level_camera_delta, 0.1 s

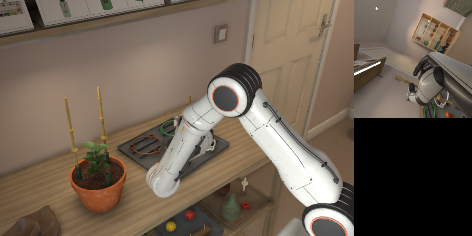R 59 643 1077, -15 -23 96, 99 0 15, 15, tips 24 41 155, 24 93 157, 9 62 105, -14 57 94, -31 56 84. Camera 887, 1 52 85, 100 -1 0

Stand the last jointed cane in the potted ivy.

R499500503500500500499t500502500i500497500m500500500r500500500l500500500
